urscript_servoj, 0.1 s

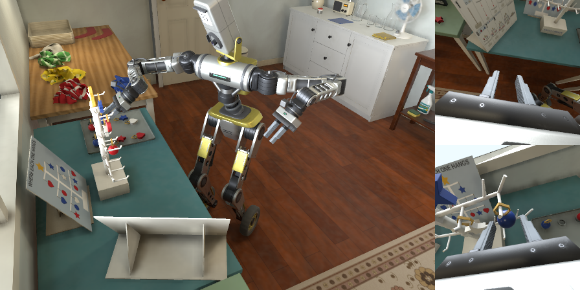R joints 57 69 -59 123 26 -88 -97, 499 -375 259, 69 -44 -58, -55 -84 -2, 52. L joints 89 120 -76 133 -65 57 154, 321 364 317, 59 -37 -72, -58 -81 -5, 36. Torso joints 377. Base. Camera 1339 730 1026, -70 -42 -58, -53 85 2
servoj([0.9924, 1.2037, -1.0253, 2.1530, 0.4562, -1.5309, -1.6994]) # right
rq_move(133) # right
servoj([1.5483, 2.0962, -1.3260, 2.3182, -1.1361, 0.9999, 2.6801]) # left
rq_move(172) # left
set_torso([0.377])
set_base([0.000, 0.000, 0.0000])

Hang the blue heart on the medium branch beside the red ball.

servoj([0.9727, 1.2217, -0.9743, 2.2420, 0.5029, -1.6439, -1.4958]) # right
servoj([1.5483, 2.0962, -1.3252, 2.3190, -1.1363, 1.0002, 2.6811]) # left
set_base([0.000, 0.000, 0.0004])
